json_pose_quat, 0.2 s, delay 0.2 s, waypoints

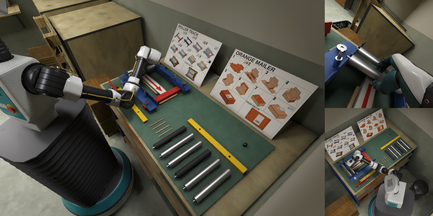R 591 -255 75, 11 18 -98, 54 81 21, 28, tips 15 27 124, 24 70 125, 6 70 126, -10 43 56, -22 42 50. Base. Camera -291 -776 757, 63 28 -73, 35 -93 -6
{"arm": {"position": [0.591, -0.255, 0.075], "rotation": [0.026, 0.288, 0.952, 0.104], "gripper": 0.028, "thumb": [0.015, 0.027, 0.124], "index": [0.024, 0.070, 0.125], "middle": [0.006, 0.070, 0.126], "ring": [-0.010, 0.043, 0.056], "little": [-0.022, 0.042, 0.050]}, "base": [0.000, 0.000, 0.000]}

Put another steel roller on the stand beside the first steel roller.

{"arm": {"position": [0.591, -0.255, 0.077], "rotation": [0.031, 0.289, 0.951, 0.104], "gripper": 0.032, "thumb": [0.015, 0.024, 0.124], "middle": [0.005, 0.073, 0.126], "ring": [-0.010, 0.043, 0.055], "little": [-0.021, 0.040, 0.052]}, "base": [0.000, 0.000, 0.001]}
